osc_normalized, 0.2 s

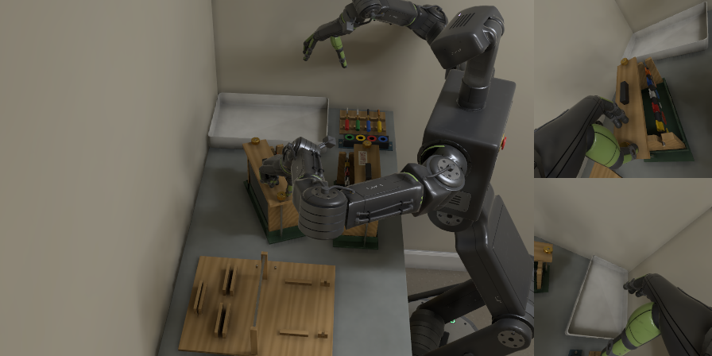R 470 -248 329, 0 0 -100, 100 1 0, 96, tips 15 -12 123, 21 106 124, 4 106 125, -13 107 122, -28 104 102. L 440 160 176, 0 0 -100, -88 48 0, 37, tips 20 -22 124, 23 -75 126, 6 -75 125, -10 -40 66, -21 -39 59. Base. Camera -61 1376 1390, 30 -68 -67, -92 -40 -1

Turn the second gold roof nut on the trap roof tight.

[0.000, 0.000, 0.000, 0.000, 0.000, 0.000, -1.00, 0.000, 0.000, 0.000, 0.000, 0.000, 0.000, 0.000, 0.000, 0.000, 0.000, 0.000, 0.000, 0.000, 0.000, 0.000, 0.016, 0.055, 0.006, 0.000, 0.000, 0.000, 0.11, -0.009, 0.012, -0.001, 0.000, 0.000, 0.000, 0.000, 0.000, 0.000, 0.000, 0.000, 0.000, 0.000, 0.000, 0.000, 0.000, 0.000, 0.000]
